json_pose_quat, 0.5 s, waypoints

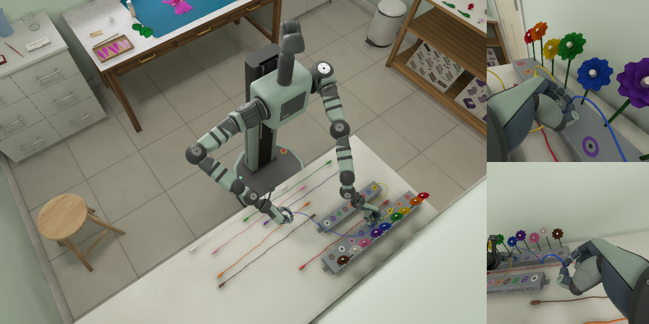R 514 -293 173, 30 81 -50, 94 -34 0, 0, tips 14 29 91, 16 43 92, 5 37 56, -9 36 49. L 737 17 66, 76 -32 -56, -33 -94 8, 0, tips 14 -31 91, 16 -45 92, 5 -37 56, -8 -35 50. Base. Camera 862 -747 1570, -43 27 -86, 57 82 -3
{"right": {"position": [0.514, -0.293, 0.173], "rotation": [0.286, -0.708, -0.497, -0.412], "gripper": 0.000, "thumb": [0.014, 0.029, 0.091], "index": [0.016, 0.043, 0.092], "middle": [0.005, 0.037, 0.056], "ring": [-0.009, 0.036, 0.049]}, "left": {"position": [0.737, 0.017, 0.066], "rotation": [0.115, 0.874, -0.132, 0.453], "gripper": 0.000, "thumb": [0.014, -0.031, 0.091], "index": [0.016, -0.045, 0.092], "middle": [0.005, -0.037, 0.056], "ring": [-0.008, -0.035, 0.050]}, "base": [0.000, 0.000, 0.000]}

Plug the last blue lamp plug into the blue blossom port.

{"right": {"gripper": 0.001, "thumb": [0.015, 0.033, 0.089], "index": [0.017, 0.039, 0.089], "middle": [0.005, 0.037, 0.055], "ring": [-0.009, 0.035, 0.049]}, "left": {"position": [0.732, 0.020, 0.061], "rotation": [0.115, 0.875, -0.132, 0.452], "gripper": 0.001, "thumb": [0.015, -0.037, 0.088], "index": [0.017, -0.039, 0.088], "middle": [0.005, -0.037, 0.054], "ring": [-0.008, -0.035, 0.048]}}
